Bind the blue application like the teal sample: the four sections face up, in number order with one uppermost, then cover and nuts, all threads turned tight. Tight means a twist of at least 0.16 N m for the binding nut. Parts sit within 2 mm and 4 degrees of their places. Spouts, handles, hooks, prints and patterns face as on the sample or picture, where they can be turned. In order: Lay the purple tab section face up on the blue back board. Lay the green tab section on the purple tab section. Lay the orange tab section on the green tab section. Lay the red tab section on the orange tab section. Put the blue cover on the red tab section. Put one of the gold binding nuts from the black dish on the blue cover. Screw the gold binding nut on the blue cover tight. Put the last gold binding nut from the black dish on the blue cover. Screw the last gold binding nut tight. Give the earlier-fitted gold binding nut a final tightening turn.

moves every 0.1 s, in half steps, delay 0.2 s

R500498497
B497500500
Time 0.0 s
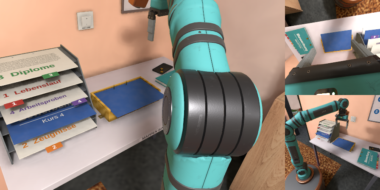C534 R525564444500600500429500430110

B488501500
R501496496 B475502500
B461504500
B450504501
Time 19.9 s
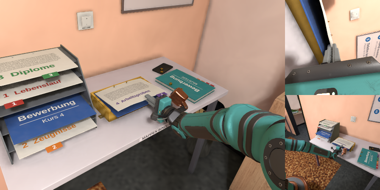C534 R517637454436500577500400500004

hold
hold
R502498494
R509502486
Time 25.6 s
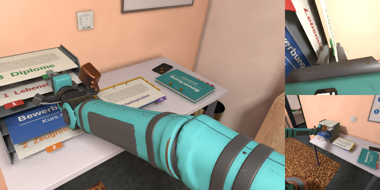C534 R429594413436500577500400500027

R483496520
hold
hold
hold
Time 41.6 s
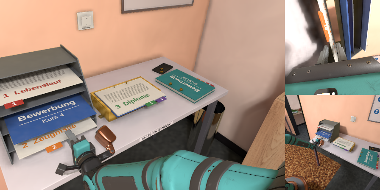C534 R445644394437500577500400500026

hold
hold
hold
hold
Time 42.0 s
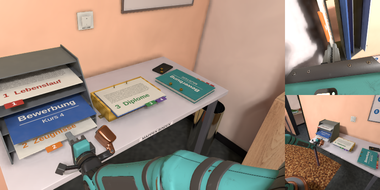C534 R445644394437500577500400500004

R508496491
R514492480
R528484463
R540474448
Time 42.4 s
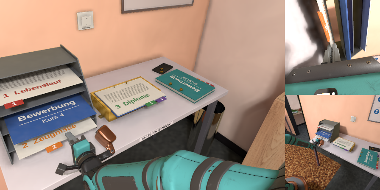C534 R445644393436500577500400500004

R553462432
R562446424
R567432418
R570418415
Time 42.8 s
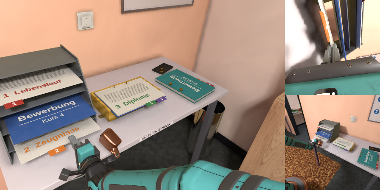C534 R451640386437500577500400500004

R571404414
R570394415
R564388423
R558386436
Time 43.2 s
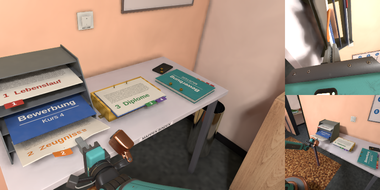C534 R462628373437500577500400500004

R551400459
R551418485
R563446518
R578468547502500501500
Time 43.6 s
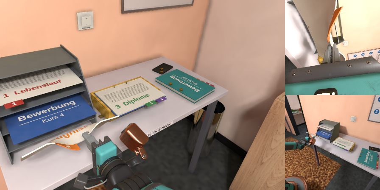C534 R470612364436500577500400500004

R596484572
R612492588
R621496596
R625498600
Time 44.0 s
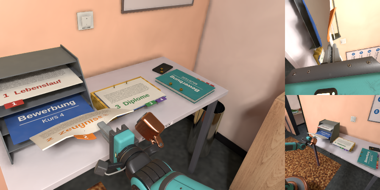C534 R482607371436500577500400500004

R626500601
R626500601
R625498600
R625496600
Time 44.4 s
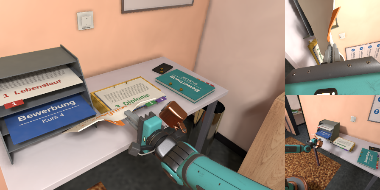C534 R500607386436500577500400500004

R625498600
R624498601
R616498608
R601498616
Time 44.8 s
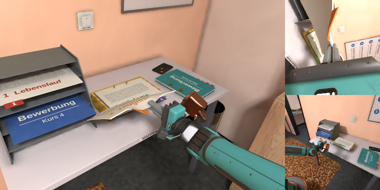C534 R519607401436500577500400500004

R572496626
R539496631
R496496635
R458496634
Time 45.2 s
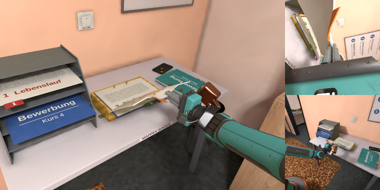C534 R533607419436500577500400500004

R429496628
R413496623
R413496607
R420496592
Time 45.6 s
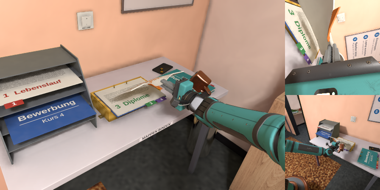C534 R528607440436500577500400500004

R438496568
R457496545
R475496524
hold
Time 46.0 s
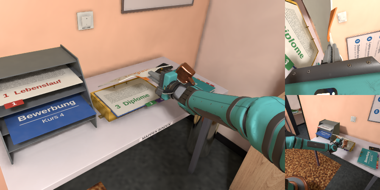C534 R517607455436500577500400500004

R496496502
hold
hold
hold
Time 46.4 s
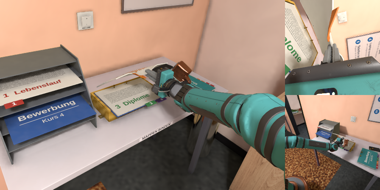C534 R514607457436500577500400500004

hold
hold
R498496496
hold
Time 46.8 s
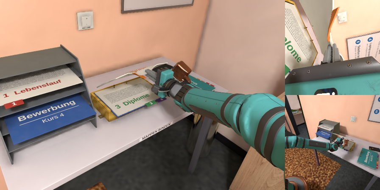C534 R514607457436500577500400500004

hold
R493496505
R484496516
R469498534
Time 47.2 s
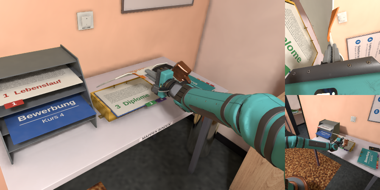C534 R514607457436500577500400500004

R458500548
R459510546
R472522531
R496538502
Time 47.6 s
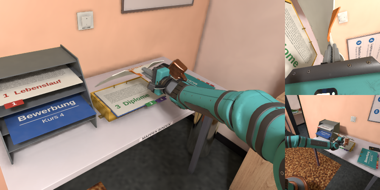C534 R510607462436500577500400500004

R519552474
R534568456
R541576448
R537584453
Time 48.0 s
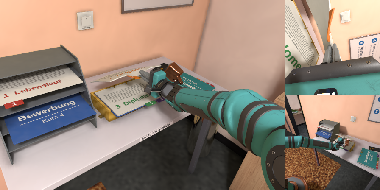C534 R509613463436500577500400500004

R530586460
R521578471
R515566479
R510550485
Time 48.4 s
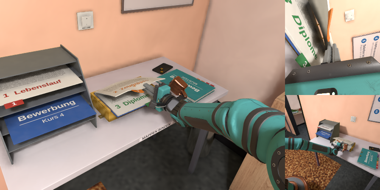C534 R514626456436500577500400500004

R506536489
R504522493
hold
hold
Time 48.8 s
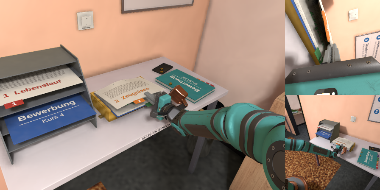C534 R516635454436500577500400500004

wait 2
R501498498
R503498500
hold
R504498498
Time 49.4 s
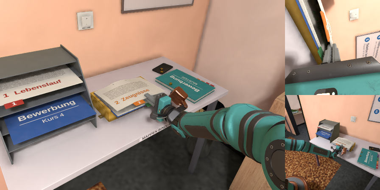C534 R516636454436500577500400500004

hold
R504496495
R504496495
hold
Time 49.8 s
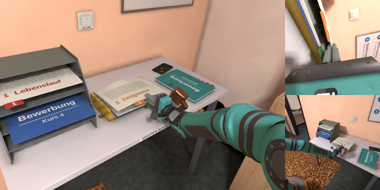C534 R517636454436500577500400500004

hold
R501496498
R500496500
hold
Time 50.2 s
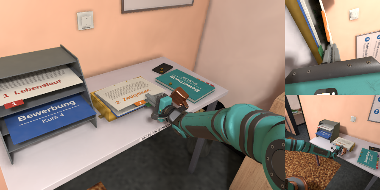C534 R517636454436500577500400500004

hold
R498496499500502500500
hold
R500496497
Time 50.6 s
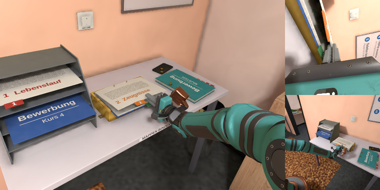C534 R517636454436500577500400500004

hold
hold
R500496497500500500512
hold
hold
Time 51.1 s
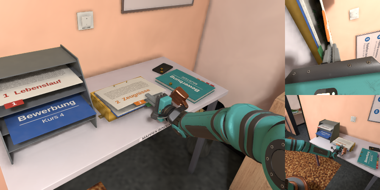C534 R517636454436500577500400500004

hold
R504498493
R509498486
R519498474
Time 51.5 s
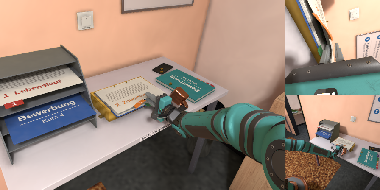C534 R517636454437500577500400500016

R529496462
R541496448
R551494433
R546492426500500500511
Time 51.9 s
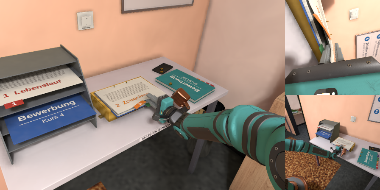C534 R519636452437500577500400500016

R531488422
R497478425
R458468431
R423458436
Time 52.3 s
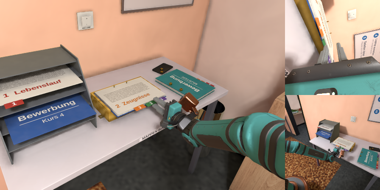C534 R526636442437500577500400500027

R398450438
R383446437
R378444435
R375442435
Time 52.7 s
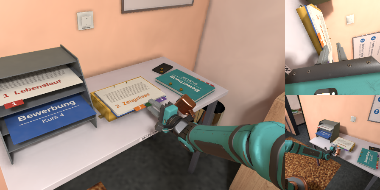C534 R515630431437500577500400500027

R375442435
R375442435
R374442435
R373444434
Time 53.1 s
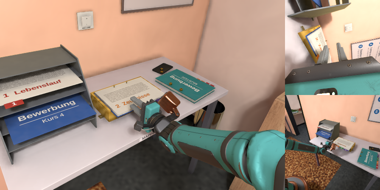C534 R499622423437500578500400500027

R373442434
R373444434
R374442435
R376442434
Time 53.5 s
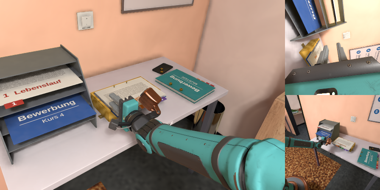C534 R479614413437500578500400500027

R376444434
R380446438
R391452444
R412460453
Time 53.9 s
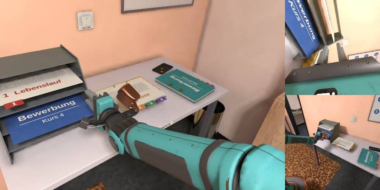C534 R460606404437500578500400500027

R435470465
R459480477
hold
hold
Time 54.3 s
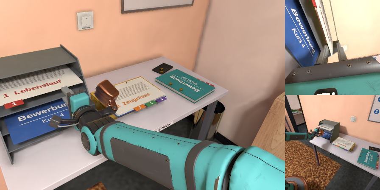C534 R445600396437500578500400500027

R500496497
hold
hold
hold
hold
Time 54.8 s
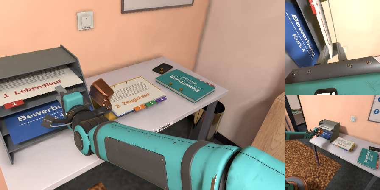C534 R443598395437500577500400500027

R503498500
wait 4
R496504505
R493514512
R482530524
R473542535
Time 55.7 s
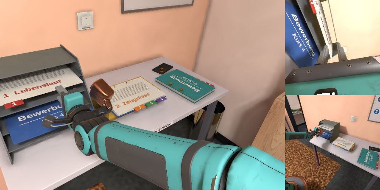C534 R443598395437500577500400500027

R466540544
R462534549
R461518550
R460506548
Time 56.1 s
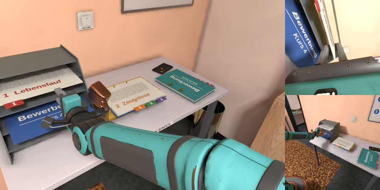C534 R439604400437500577500400500027

R462500546
R467494540
R474496531
R483496520
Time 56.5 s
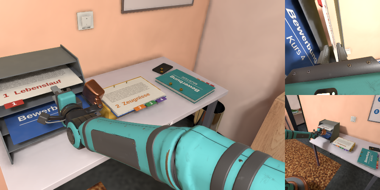C534 R433606408437500577500400500027

hold
hold
hold
R501496498500500500474
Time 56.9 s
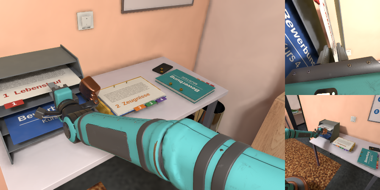C534 R430606412437500577500400500027

hold
hold
hold
hold
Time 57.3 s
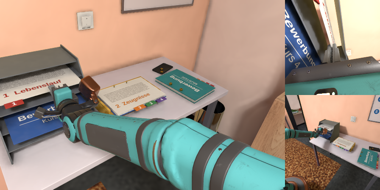C534 R429606412437500577500400500004

hold
R508496491
R517492480
R529484462
R542474446
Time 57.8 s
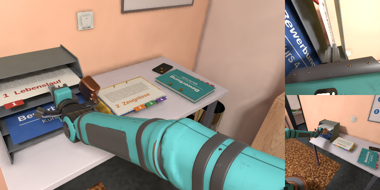C534 R429606412437500577500400500004

R553460433
R564446423
R568430418
R570416415
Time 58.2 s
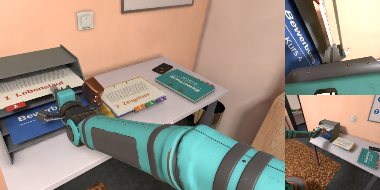C534 R435604405437500577500400500004

R569406417
R568402421
R565412437
R566430461
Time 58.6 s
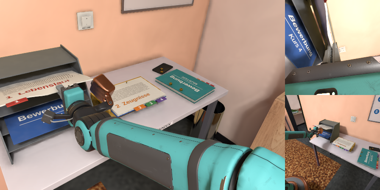C534 R445593393437500577500400500004

R572454498
R583472532
R598486564502502501500
R610492584
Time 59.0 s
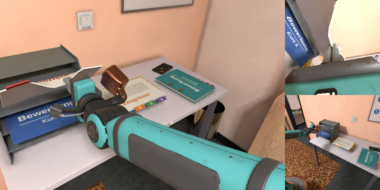C534 R456580386436500577500400501004

R621494596
R626496599
R627498600
R627498600500500500500
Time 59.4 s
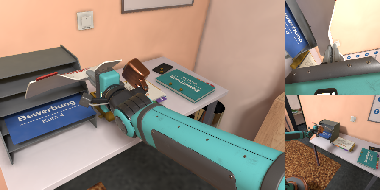C534 R470579397437500577500400500004

R625498600
R626498599
R625498599
R625500600
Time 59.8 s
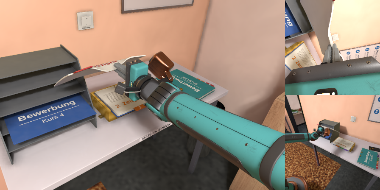C534 R489579412436500577500400500004

R621504604
R612518606
R592538605
R567560603
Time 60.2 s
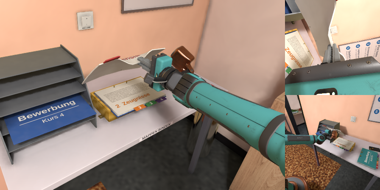C534 R508580428436500577500400500004

R531586597
R502604588
R481608573
R471598557
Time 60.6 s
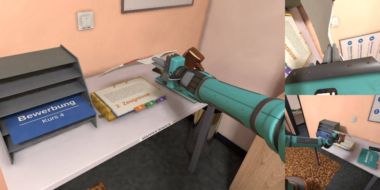C534 R520588444436500577500400500004

R474576538
R478550523
R487528513
hold
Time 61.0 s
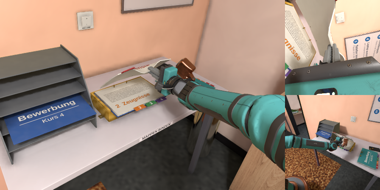C534 R516603455437500577500400500004

hold
hold
hold
hold
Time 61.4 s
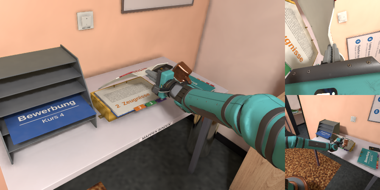C534 R515607457437500577500400500004

hold
hold
R498496496
hold
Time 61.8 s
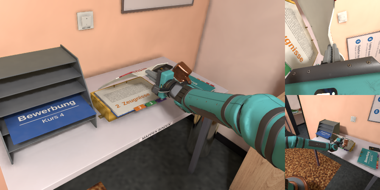C534 R515607457437500577500400500004

hold
R493496502
R487496513
R473498530
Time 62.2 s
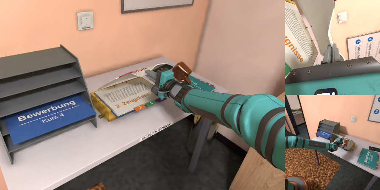C534 R514607456437500577500400500004

R459500544
R456502547
R461508541502498501500
R481520520
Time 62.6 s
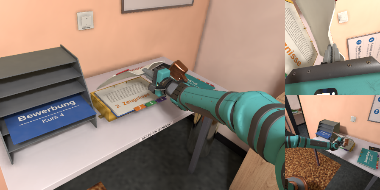C534 R510608461437500577500400500004

R498532499
R518548476
R532558456
R538568451
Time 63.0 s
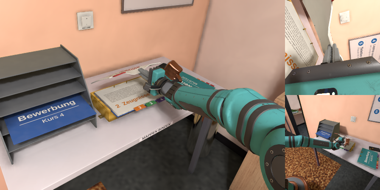C534 R507611465436500577500400500004

R538576451
R531578460
R524576468
R515566476
